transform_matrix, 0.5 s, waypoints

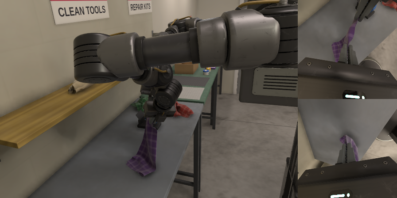R 499 -59 212, 17 20 -96, -86 -45 -25, 2. L 449 36 213, 49 -40 -78, -78 -60 -18, 4. Base. Camera 128 759 637, 38 -84 -38, -92 -38 -8
right matrix: 0.481 -0.859 0.174 0.499 -0.871 -0.447 0.202 -0.059 -0.096 -0.249 -0.964 0.212; gripper: 0.002
left matrix: 0.394 -0.779 0.489 0.449 -0.696 -0.600 -0.395 0.036 0.601 -0.184 -0.778 0.213; gripper: 0.004
base: 0.000 0.000 0.000

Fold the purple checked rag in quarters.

right matrix: 0.196 -0.942 0.272 0.483 -0.969 -0.145 0.198 -0.053 -0.147 -0.303 -0.942 0.261; gripper: 0.000
left matrix: 0.153 -0.898 0.412 0.462 -0.758 -0.374 -0.534 0.054 0.634 -0.231 -0.738 0.263; gripper: 0.000
base: 0.000 0.000 0.001
